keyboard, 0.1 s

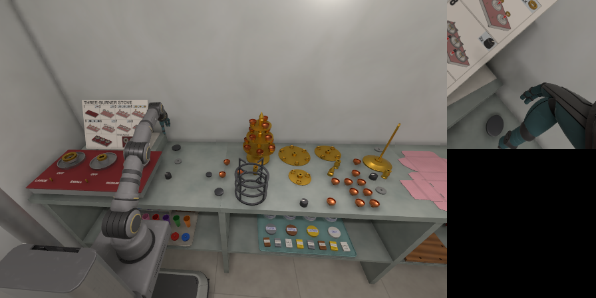R -379 636 1037, -1 100 0, 1 0 100, 75, tips 13 -5 104, 18 83 105, 3 83 105. Base. Camera 1678, -3 61 79, 100 4 0

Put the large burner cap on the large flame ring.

> d5 f19 w6 e1
